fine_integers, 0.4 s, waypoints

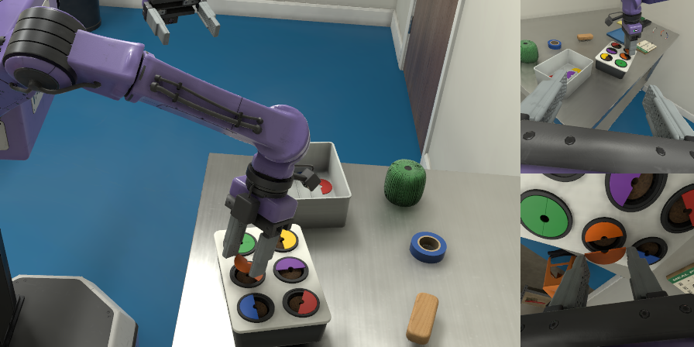R 521 -419 100, -21 -22 -95, 72 -70 0, 47. L 408 27 256, 46 -85 -25, -87 -49 5, 94. Camera 496 -1205 869, 4 79 -61, 100 -1 5
52135,-41853,10021,27504,11639,-4343,4705,40814,2687,25649,18134,-10135,13561,9400

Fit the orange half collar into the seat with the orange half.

52078,-42046,8824,27450,11702,-4536,4478,40829,2734,25645,18137,-10127,13557,9400
